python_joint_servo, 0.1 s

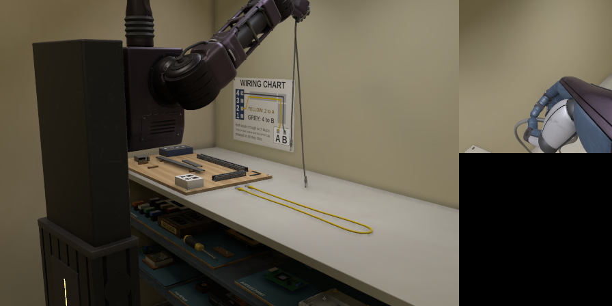R joints 125 4 -96 51 73 -72 134, 674 39 1425, 67 56 -50, 54 -82 -20, 0, tips 14 29 91, 16 41 92, 6 38 53, -9 36 48, -18 35 43. Torso joints 736. Base. Camera -538 -911 1287, 68 71 -20, 72 -69 0
arm.servo_j([2.186, 0.063, -1.669, 0.890, 1.280, -1.259, 2.338])
arm.gripper.move(0.000)
arm.move_thumb(0.014, 0.029, 0.091)
arm.move_index(0.016, 0.041, 0.092)
arm.move_middle(0.006, 0.038, 0.053)
arm.move_ring(-0.009, 0.036, 0.048)
arm.move_little(-0.018, 0.035, 0.043)
torso.move(0.736)
base.move(0.000, 0.000, 0.000)

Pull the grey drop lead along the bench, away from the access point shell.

arm.servo_j([2.188, -0.031, -1.648, 0.710, 1.300, -1.262, 2.262])
arm.move_thumb(0.015, 0.036, 0.088)
arm.move_index(0.018, 0.034, 0.088)
